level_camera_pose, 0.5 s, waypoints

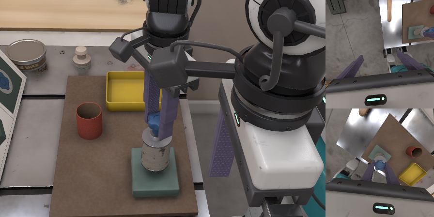R 27 522 526, 0 100 0, -55 0 83, 36. L 100 381 245, 0 100 0, -9 0 100, 128. Base. Camera 685, 5 68 73, 100 -7 0
R507630382500600500445500583036 L525595311500600500491500600128 B500500500

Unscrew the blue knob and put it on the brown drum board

R507630382500600500420500559051
